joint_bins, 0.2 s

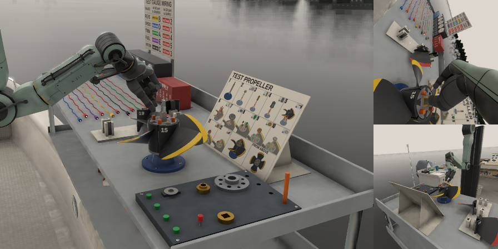R joints 11 -4 126 29 -81 -73, 547 7 1087, 46 -20 -87, 50 86 6, 11, tips 20 35 148, 20 78 150, 8 51 88, -13 48 80. Torso joints 832. Base. Camera 69 -1185 1466, 43 84 -33, 89 -45 1

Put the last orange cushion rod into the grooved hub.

129 139 142 127 106 139 24 128 128 128 128 128 128 128 129 129 128 128 128 128 128 128 128
